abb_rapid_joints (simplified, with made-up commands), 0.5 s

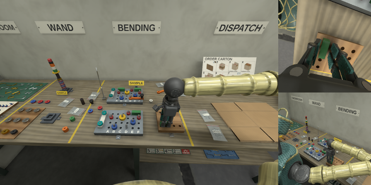R joints 119 62 68 140 -79 -82 -5, 482 -214 842, 1 1 -100, 98 -18 1, 32. Torso joints 461. Base. Head -9 37. Camera 136 -14 1324, 79 -12 -60, -15 -99 0
MoveAbsJ [119.2,61.9,67.5,139.8,-79.1,-81.8,-5.2], v10, fine, tool0;
g_MoveTo 31.7;
Set_torso [461.0];
Set_base [0.0,0.0,0.0];
Set_head [-8.6,36.9];

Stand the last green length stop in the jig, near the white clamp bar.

MoveAbsJ [119.2,61.9,67.5,139.9,-79.2,-81.8,-5.1], v10, fine, tool0;
g_MoveTo 0.0;
